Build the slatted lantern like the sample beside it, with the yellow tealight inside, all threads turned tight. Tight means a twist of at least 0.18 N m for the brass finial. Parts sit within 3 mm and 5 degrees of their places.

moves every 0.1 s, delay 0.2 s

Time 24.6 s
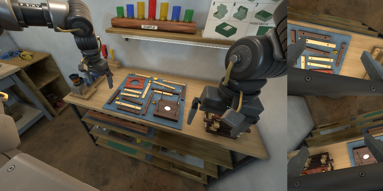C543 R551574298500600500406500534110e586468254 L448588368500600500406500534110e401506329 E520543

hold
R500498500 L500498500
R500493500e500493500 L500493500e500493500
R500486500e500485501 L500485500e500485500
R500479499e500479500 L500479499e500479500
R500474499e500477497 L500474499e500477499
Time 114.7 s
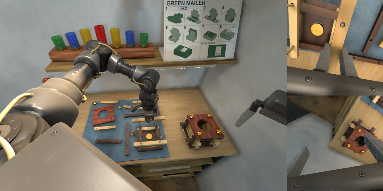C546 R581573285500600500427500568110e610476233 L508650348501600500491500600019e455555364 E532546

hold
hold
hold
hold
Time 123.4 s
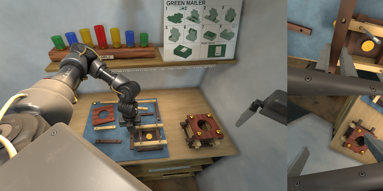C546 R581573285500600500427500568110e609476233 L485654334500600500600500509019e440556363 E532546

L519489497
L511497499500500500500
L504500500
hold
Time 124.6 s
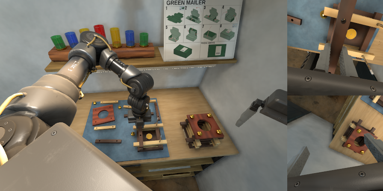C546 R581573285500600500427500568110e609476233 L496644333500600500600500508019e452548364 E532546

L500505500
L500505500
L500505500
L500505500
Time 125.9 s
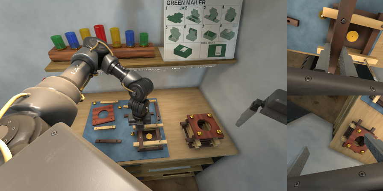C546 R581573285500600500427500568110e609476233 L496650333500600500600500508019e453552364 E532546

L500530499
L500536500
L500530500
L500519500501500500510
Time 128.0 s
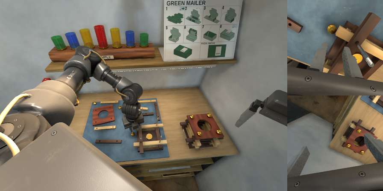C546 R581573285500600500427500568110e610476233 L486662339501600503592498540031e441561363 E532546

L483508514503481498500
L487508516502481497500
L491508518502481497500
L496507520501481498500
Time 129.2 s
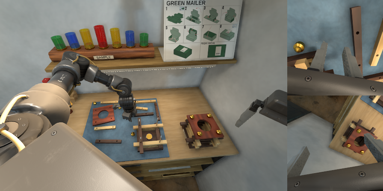C546 R581573285500600500427500568110e610476233 L481670364504599511529488595031e428565360 E532546

L508504523500481497500
L508504521500482498500
L506504518500485498500
L504502511501491499500
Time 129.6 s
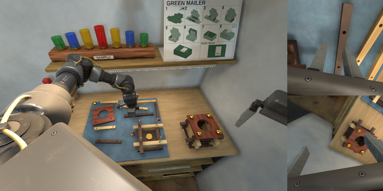C546 R581573285500600500427500568110e609476233 L484672374505599512501488599031e431568360 E532546

hold
L500499500
hold
hold
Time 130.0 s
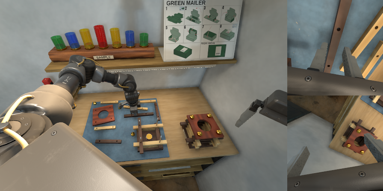C546 R581573285500600500427500568110e609476233 L486673378505599513489487599031e433569360 E532546

L503504501497500501500
L507509503494500502500
L512514504491500503500
L514517504491500503500
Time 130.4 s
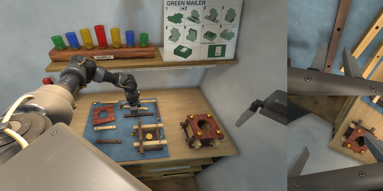C546 R581573285500600500427500568110e610476233 L487674379504599510490490599031e434569361 E532546

L510517502494500502500e528509500
L504516501
L500512500
L499510499500501500500
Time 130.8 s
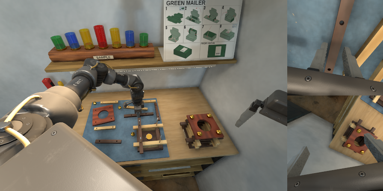C546 R581573285500600500427500568110e609476233 L491681380500600500490500599031e445573361 E532546

hold
hold
hold
L500500500500500500480
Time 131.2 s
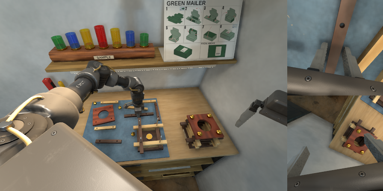C546 R581573285500600500427500568110e610476233 L491685380500600500491500600031e448576360 E532546

hold
hold
hold
hold
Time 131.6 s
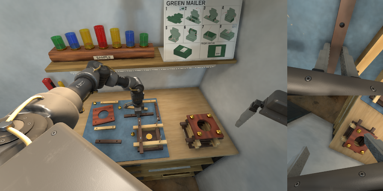C546 R581573285500600500427500568110e609476233 L491685380500600500491500600019e448576360 E532546

hold
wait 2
L500491498501500500500
L499482496502502500500
L497477494505506498500
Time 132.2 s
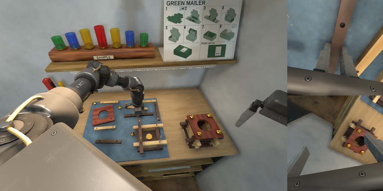C546 R581573285500600500427500568110e609476233 L491684380500600500491500600019e448576360 E532546

L497476491508511497500
L498474488508515498500
L499473485506517499500
L500473484504518501500
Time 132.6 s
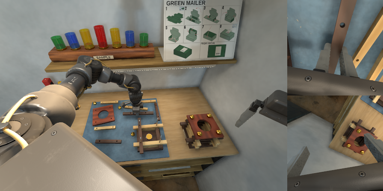C546 R581573285500600500427500568110e609476233 L490675377503600509502491600019e440570361 E532546

L501472483502519502500
L502472483500519503500e500478503
L502471482499519503500
L502471482500519503500
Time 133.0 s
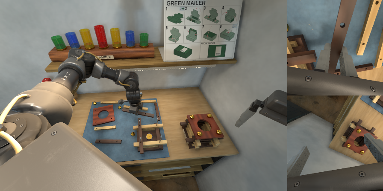C546 R581573285500600500427500568110e610476233 L490663370505599513528486595019e435563362 E532546

L501472483500518503500
L503472483500518503500
L505475482499519503500
L510481482499519503500
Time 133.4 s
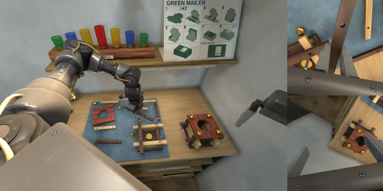C546 R581573285500600500427500568110e609476233 L491652364505599512551488585019e435554363 E532546

L517487482499519502500
L523494482498519502500e528494502
L527498482498519503500e533495502
L528500481498518503500e535498501
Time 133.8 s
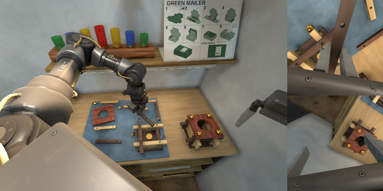C546 R581573285500600500427500568110e610476233 L496643355504599509575491566019e440548363 E532546

L529501481498518502500e536498499
L528501481497519502500e533501498
L527500481497519501500e532501496
L527500481497518501500
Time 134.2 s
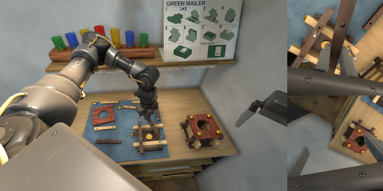C546 R581574285500600500427500568110e609476233 L508644347502600505590496543019e454547364 E532546

L527500482498518501500
L524500484498516501500
L519500487498513501500
L511500493499507500500
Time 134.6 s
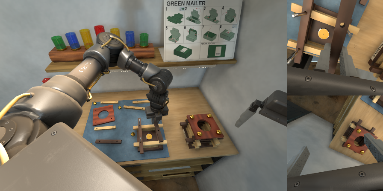C546 R581574285500600500427500568110e610476233 L519644340501600501598499518019e468548362 E532546

hold
hold
L498500500500500500500
hold
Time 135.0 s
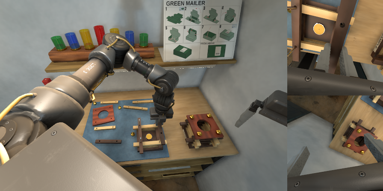C546 R581574285500600500427500568110e609476233 L523644337500600500600500509019e474548360 E532546

hold
L501500499
L502501498
L502503498
